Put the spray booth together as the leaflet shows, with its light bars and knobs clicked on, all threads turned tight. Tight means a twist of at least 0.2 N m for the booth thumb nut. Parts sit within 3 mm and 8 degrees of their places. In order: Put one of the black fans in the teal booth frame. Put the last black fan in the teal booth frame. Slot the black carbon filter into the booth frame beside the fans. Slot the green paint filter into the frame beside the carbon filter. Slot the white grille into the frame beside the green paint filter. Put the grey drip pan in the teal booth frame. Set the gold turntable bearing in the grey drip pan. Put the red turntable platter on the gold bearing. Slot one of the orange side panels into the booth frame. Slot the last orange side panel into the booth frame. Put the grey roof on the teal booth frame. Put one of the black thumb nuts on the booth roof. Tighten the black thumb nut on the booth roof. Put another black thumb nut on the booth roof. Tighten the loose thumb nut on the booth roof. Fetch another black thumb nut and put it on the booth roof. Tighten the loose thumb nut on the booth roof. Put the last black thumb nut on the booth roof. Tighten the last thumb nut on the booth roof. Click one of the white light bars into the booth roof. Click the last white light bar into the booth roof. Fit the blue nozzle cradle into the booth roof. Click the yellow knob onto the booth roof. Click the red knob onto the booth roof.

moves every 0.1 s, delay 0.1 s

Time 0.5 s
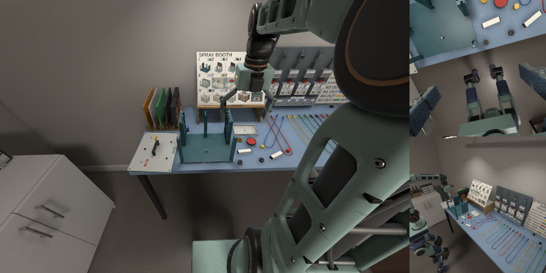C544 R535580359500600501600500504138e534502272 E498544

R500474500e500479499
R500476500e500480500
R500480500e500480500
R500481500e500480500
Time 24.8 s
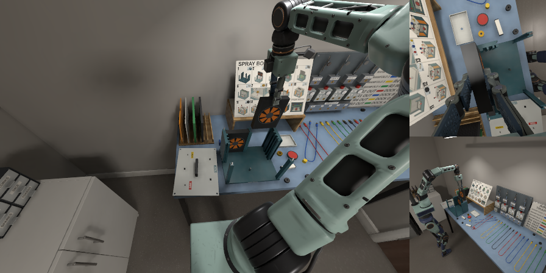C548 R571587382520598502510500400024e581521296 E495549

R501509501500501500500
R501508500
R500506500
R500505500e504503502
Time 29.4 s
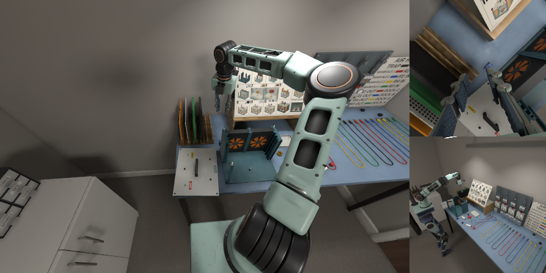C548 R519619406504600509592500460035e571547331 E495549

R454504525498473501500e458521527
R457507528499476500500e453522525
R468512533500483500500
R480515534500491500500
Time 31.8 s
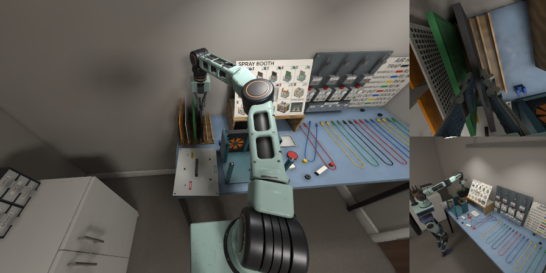C548 R493633427500600506600500508011e540565348 E495549

R500483500
R500466498e496489497
R502454491
R504451484
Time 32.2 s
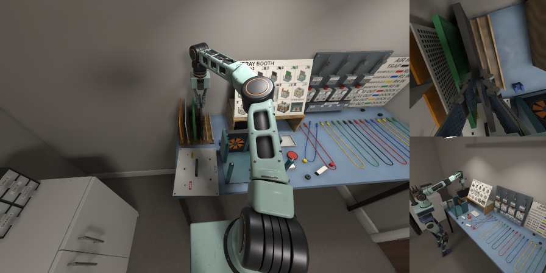C548 R493625426500600506600500508011e539562347 E495549

R506450478
R506451473e516473486
R507451472
R507452472
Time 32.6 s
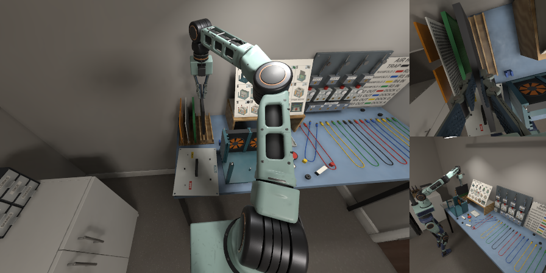C548 R495603417500600507600500508011e545550341 E495549

R510454471499504500500
R516457470499509500500e518475480
R528466470499517500500e526478477
R539478470499526500500e533478471
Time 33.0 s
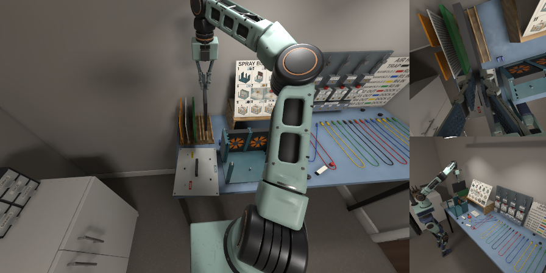C548 R500584405500600507600500502011e552538333 E495549

R546489472499533501500e535480467
R550495474499537501500e533482465
R551499475499538500500e529484465
R551500475499539500500e525484463
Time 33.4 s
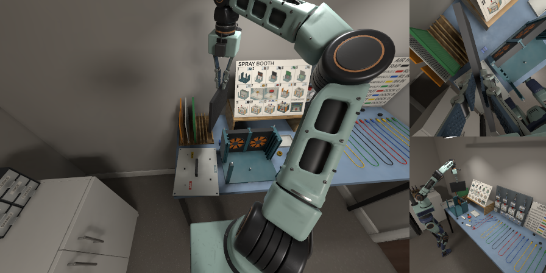C548 R519577392502600506590501457011e567528318 E495549

R551500475499538500500e520485463
R551500475499538500500e517485462
R551499475499538500500e513486463
R547501477499536499500e508488466
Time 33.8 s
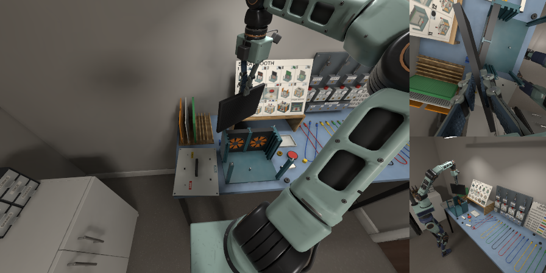C548 R542578381504600503551501414011e577522301 E495549

R533512484499527499500e506493477
R517521491499516499500e505498489
R506516497500508499500
R501506500500502500500
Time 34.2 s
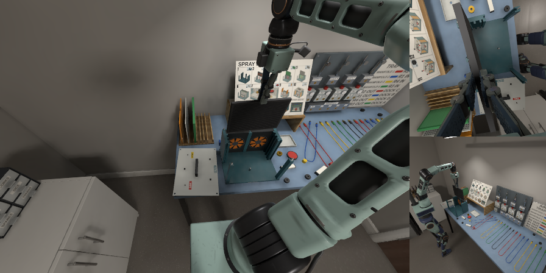C548 R556583374505600501512500401011e581518290 E495549

hold
R500499500
hold
hold
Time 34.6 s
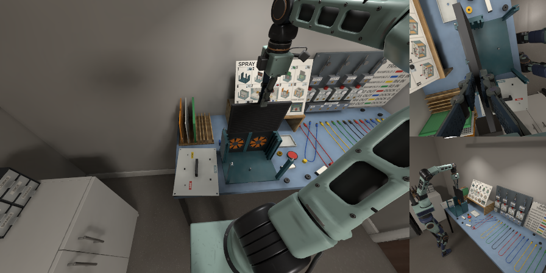C548 R557584374505600500510500400011e581519290 E495549

hold
R501504500500501500500
R501508499
R501510499500501500500
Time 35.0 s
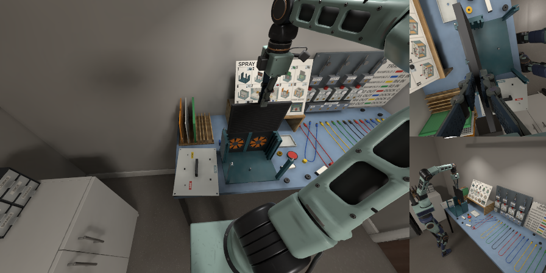C548 R557585374505600500509500400011e581519290 E495549

R501509499500501500500
R501507500
R501505500
R500504500
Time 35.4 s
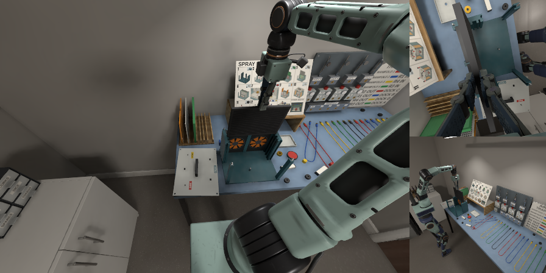C548 R557589374505600500508500400011e582519290 E495549

R500504500
hold
hold
hold
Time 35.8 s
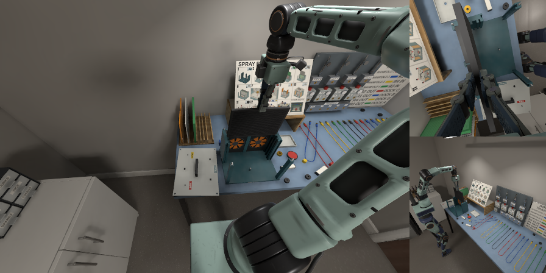C548 R557591374505600500508500400011e582519290 E495549

R499514499e504505501
R499529500e507508503
R499538501e508509505
R500540500e509509507
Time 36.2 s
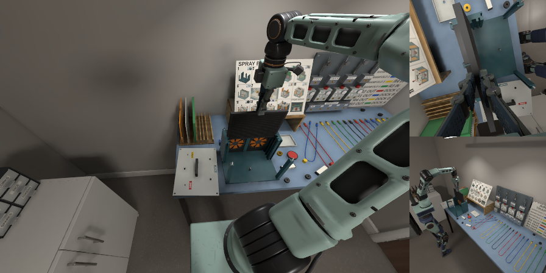C548 R557597374505600500508500400011e584521291 E495549

R500541500e509511508
R500542500e509512510
R500542500e508513510
R500539500501500499500e507512510
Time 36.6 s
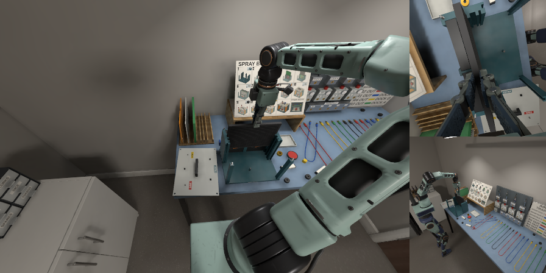C548 R557616374505600500508500400011e587526295 E495549

R499528500
R500516500
R500506500
hold
